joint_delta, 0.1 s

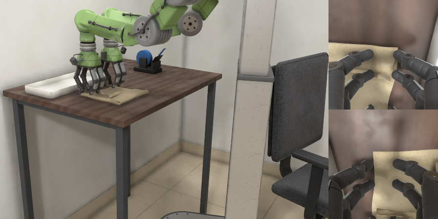R joints -12 -15 38 74 41 -120 -107, 437 -125 24, -1 0 -100, -94 35 1, 28, tips 19 -22 147, 18 22 147, -18 22 146, -18 -22 147. L joints -27 12 16 68 140 119 -35, 485 -6 25, -1 0 -100, 93 -36 -1, 28, tips 18 22 146, 18 -22 147, -18 -22 147, -18 22 147. Torso joints 841. Base. Camera -56 1344 441, 17 -93 -32, -98 -19 3

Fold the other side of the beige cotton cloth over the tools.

R501509485494485525485500i500500500m500500500r500500500 L500509485488517468518500t500500500i500500500m500500500r500500500 B500500500
